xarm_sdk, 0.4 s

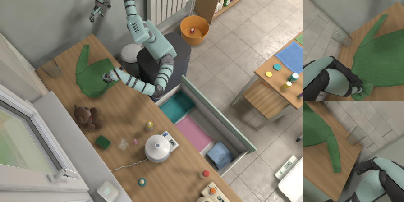R 369 -383 475, 0 0 -100, 100 0 0, 81, tips 13 -10 103, 18 89 104, 3 90 105. L 576 113 432, 0 0 -100, -62 78 0, 0, tips 12 -33 105, 18 -43 106, 3 -41 105. Base. Camera 732 912 1883, -20 -32 -93, -82 57 -1
right.set_servo_cartesian([369.0, -383.4, 474.9, -179.9, -0.1, 90.0])
right.set_gripper_position(850)
right.move_thumb(12.6, -10.3, 103.3)
right.move_index(17.8, 89.0, 104.3)
right.move_middle(3.4, 89.6, 105.3)
left.set_servo_cartesian([575.8, 112.9, 431.8, 179.9, 0.1, -141.7])
left.set_gripper_position(0)
left.move_thumb(12.2, -33.0, 105.3)
left.move_index(18.1, -42.8, 105.7)
left.move_middle(2.5, -41.0, 104.9)
base.move(0.0, 0.0, 0.0)

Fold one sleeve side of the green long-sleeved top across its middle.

right.set_servo_cartesian([369.1, -383.2, 475.0, -179.9, 0.0, 90.0])
left.set_servo_cartesian([575.9, 113.2, 431.4, 179.9, 0.1, -141.7])
left.set_gripper_position(6)
left.move_thumb(18.3, -73.6, 79.7)
left.move_index(14.7, -16.2, 89.8)
left.move_middle(4.6, -29.6, 97.9)
base.move(0.1, 0.0, 0.0)
